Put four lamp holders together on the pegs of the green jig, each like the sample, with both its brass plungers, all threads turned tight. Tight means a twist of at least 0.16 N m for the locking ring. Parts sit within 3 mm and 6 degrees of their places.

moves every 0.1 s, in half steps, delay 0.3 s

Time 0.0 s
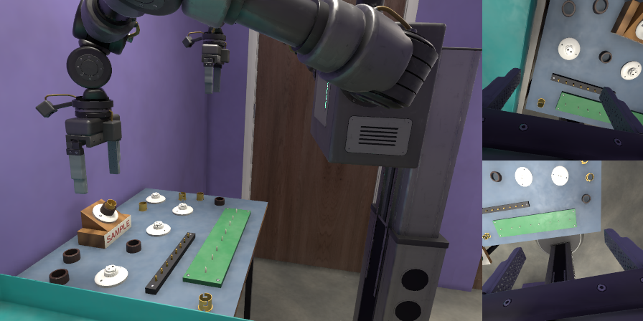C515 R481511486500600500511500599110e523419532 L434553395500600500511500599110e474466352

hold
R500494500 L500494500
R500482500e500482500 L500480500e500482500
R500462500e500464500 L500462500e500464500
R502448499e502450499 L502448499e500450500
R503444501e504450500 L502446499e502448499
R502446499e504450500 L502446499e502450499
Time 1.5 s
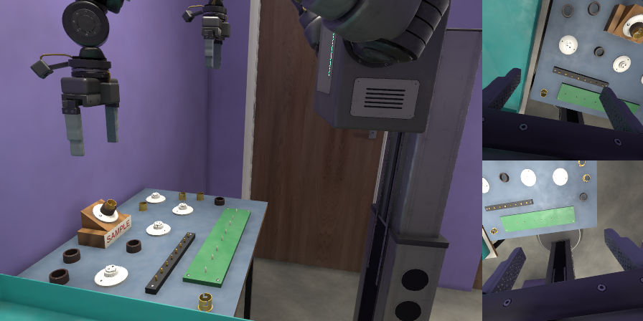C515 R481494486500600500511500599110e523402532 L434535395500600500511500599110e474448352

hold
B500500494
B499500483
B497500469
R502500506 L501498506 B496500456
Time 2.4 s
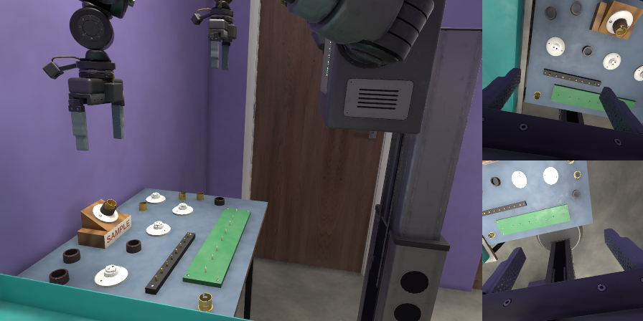C515 R488494496500600500521500598110e531402537 L431535410500600500521500598110e468448361

B494500422
B493500421
B493500424
B494500429
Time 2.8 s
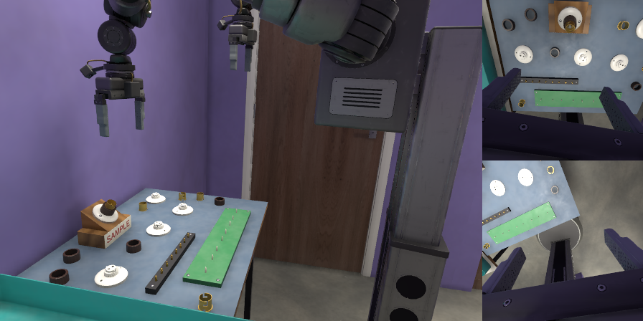C515 R504494515500600500541500591110e554402546 L431535443500600500541500591110e457448386

B495500438
B496500448
R497500497 L496500495 B497500459
R497500497 B498500473
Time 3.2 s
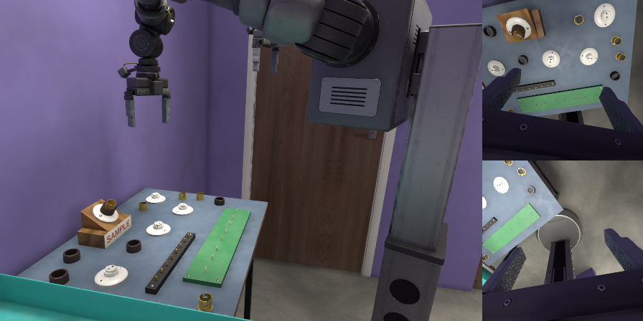C515 R525494530499600500559500581110e581402549 L438535476500600500559500580110e451448415

R497500497 B499500486
R496500495 L498500494
hold
hold
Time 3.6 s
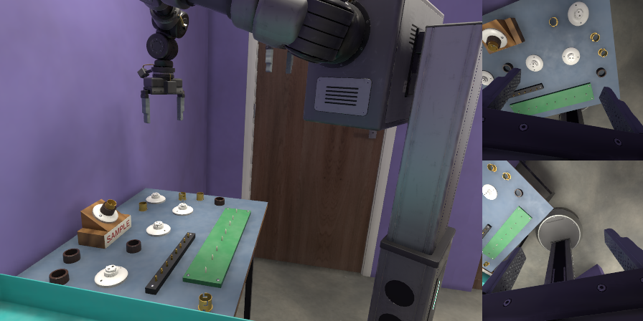C515 R536494536499600500568500574110e596402549 L444535491500600500568500574110e451448432

hold
hold
R504500505 L500510504500498500460
R506500508500502500500 L496528506501496502460
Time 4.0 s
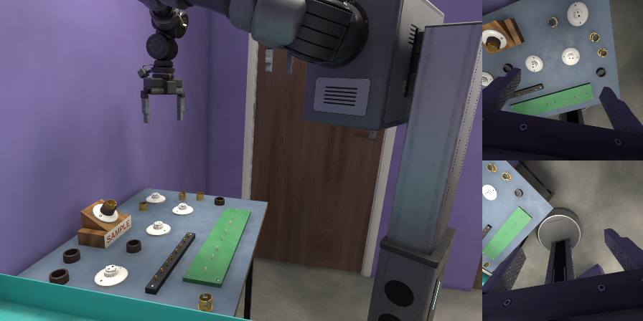C515 R536494535500600500568500574110e597402549 L443535491500600500568500574110e450448432

R507500517500506500500 L492554512501494502460
R510500524500510500500 L486576519503490503460
R514500533500510500500 L481592528503486503460
R519500538500512500500 L476600536504482505471
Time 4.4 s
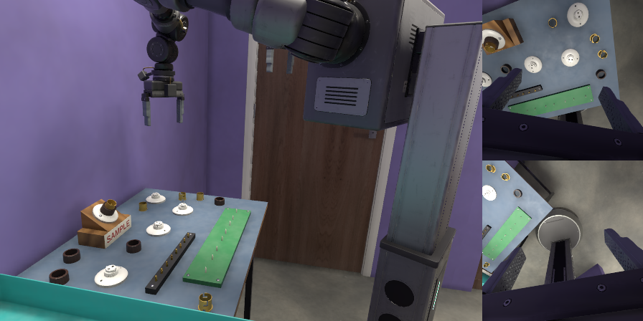C515 R537494537500600500568500573110e597402549 L443539491499600500567500575100e450450433

R521500539500512500500e526498509 L473602544503478507500e511570550
R523500538500514500500e526496504 L469604548506476508500
R524500535500512500500e524496505 L468600551506474508500e524590555
R523498534500512500500e525500507 L467602549506474508500
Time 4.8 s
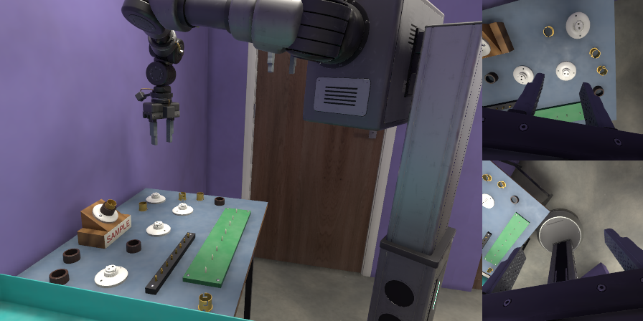C515 R539494543500600500574500568110e601403552 L439557497497600502559500581050e450462439

R523498534500512500500e525500507 L470604546504476509500
R523500534500514500500e524500505 L473602542504480509500e551600558
R524500531500512500500 L479598533503484507500
R522500525500510500500 L484590524502486506500
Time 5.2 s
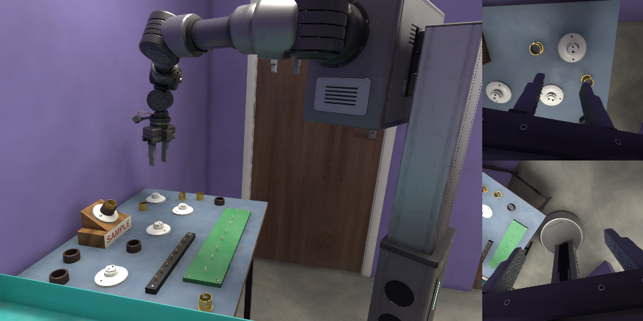C515 R544494550499600500579501561110e606402553 L433577507492600504544500590050e455478450

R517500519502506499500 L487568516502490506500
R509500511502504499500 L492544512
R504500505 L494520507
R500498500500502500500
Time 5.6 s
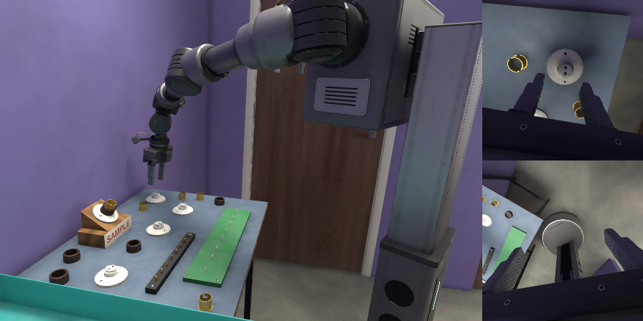C515 R548494556499600500584501555110e610403554 L429595513488599504534500594050e466497462

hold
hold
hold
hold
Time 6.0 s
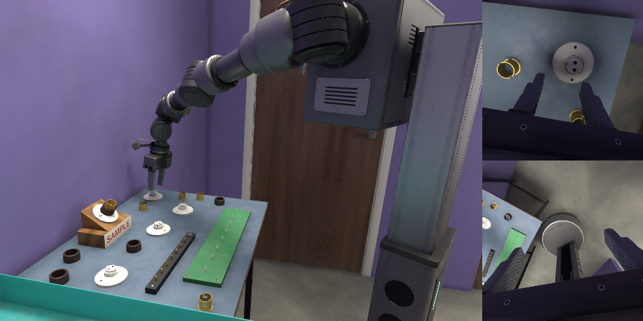C515 R549494557499600500584500554110e611403555 L429599514487599504533500595050e474505467

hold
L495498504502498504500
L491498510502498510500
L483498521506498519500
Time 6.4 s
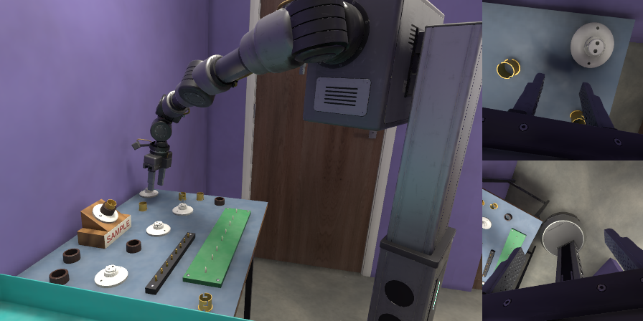C515 R549494557499600500584500554110e611403555 L429599514487599505533500595050e474505467

L478498529509498526500
L469496539512496534500
L466496543512494538500
L468496542512496538500e518524507
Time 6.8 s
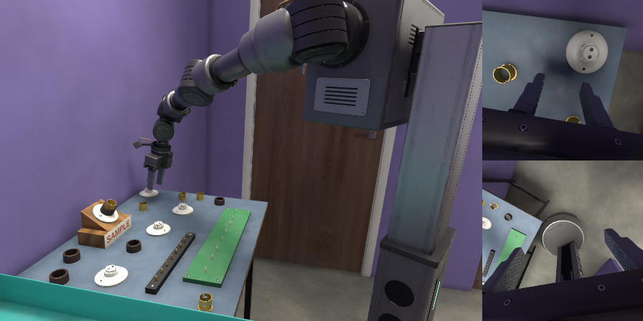C515 R549494557499600500584500554110e611403555 L426599516478597507531500595050e474504466

L473496538511496535500e523528508
L481498526507496525500e521526504
L487498516505498517500e513514505
Le503506503
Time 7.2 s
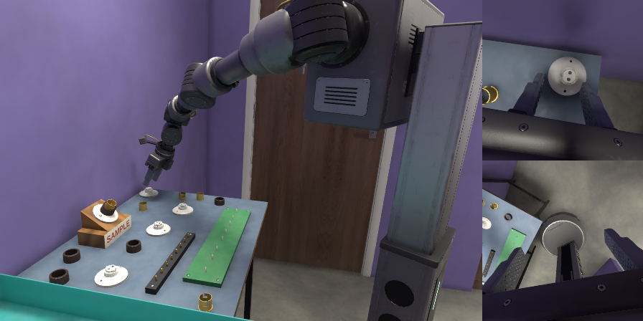C515 R549494557499600500584500554110e611403555 L420598525455588513528500596050e475506467

hold
hold
L500510500
L499516503
